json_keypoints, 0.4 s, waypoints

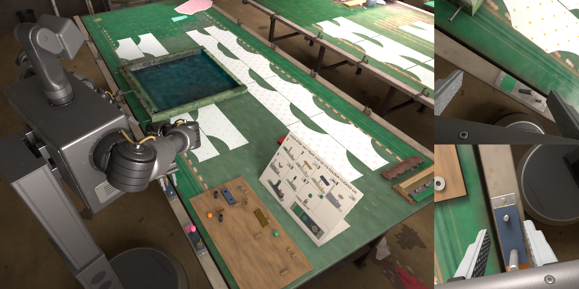R 336 15 834, -8 -28 -96, -95 30 -1, 45. L 429 427 939, 50 -18 -85, 0 -98 20, 110. Base. Camera -140 -758 1960, 51 50 -70, 69 -72 -1
{"right": {"points": [345.6, 48.3, 949.0, 366.7, 5.3, 834.3, 304.9, 24.5, 834.0]}, "left": {"points": [368.8, 447.8, 1040.9, 429.1, 363.1, 952.5, 428.7, 490.3, 925.9]}, "base": [0.0, 0.0, 0.000]}

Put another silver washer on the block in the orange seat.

{"right": {"points": [368.6, -14.6, 997.0, 389.0, -45.6, 879.5, 334.7, -28.8, 879.3]}, "left": {"points": [368.7, 448.0, 1040.9, 429.0, 363.3, 952.5, 428.6, 490.5, 925.8]}, "base": [-0.1, 0.0, 0.000]}
